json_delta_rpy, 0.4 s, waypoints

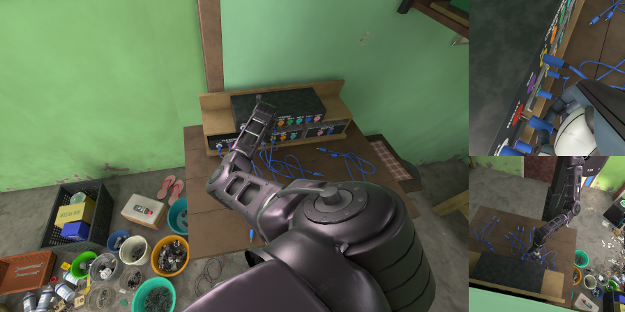R 478 -466 129, 63 19 -75, -46 -68 -57, 2, tips 14 28 90, 16 48 92, 5 38 52, -9 36 47, -18 35 43. Base. Head -41 54. Camera 107 -50 745, 45 -38 -81, -65 -76 0

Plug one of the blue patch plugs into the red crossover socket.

{"arm": {"position": {"x": 2.8, "y": -1.2, "z": 4.1}, "rotation": {"roll": -0.1, "pitch": -0.1, "yaw": 0.0}, "grip": 0.00, "thumb": {"thumb_x": 1.3, "thumb_y": 5.9, "thumb_z": -2.3}, "index": {"index_x": 0.6, "index_y": -6.3, "index_z": -2.9}, "middle": {"middle_x": 0.0, "middle_y": -0.5, "middle_z": 0.7}, "ring": {"ring_x": 0.0, "ring_y": -0.1, "ring_z": -0.9}, "little": {"little_x": 0.6, "little_y": -0.8, "little_z": 0.6}}, "base": {"forward": -0.1, "left": 0.1, "turn_left": 0.0}, "head": {"pan": 0.1, "tilt": 0.0}}
